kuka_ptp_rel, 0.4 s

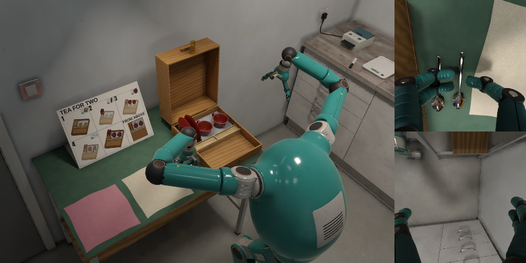R joints 83 91 -29 103 98 -106 36, 485 -380 208, 12 1 -99, 99 0 12, 126, tips 0 -91 135, 12 89 136, -12 90 136. L joints 104 83 -81 125 -88 78 157, 427 239 29, 1 0 -100, -1 100 0, 17, tips 0 18 130, 12 -17 130, -12 -17 130. Torso joints 384. Base. Camera -502 962 1446, 55 -46 -70, -60 -80 5

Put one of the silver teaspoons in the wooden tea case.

L: PTP_REL {A1 -1.04, A2 -0.44, A3 -0.40, A4 -0.28, A5 -1.20, A6 -0.82, A7 0.08}
L: GRIP(17.2)
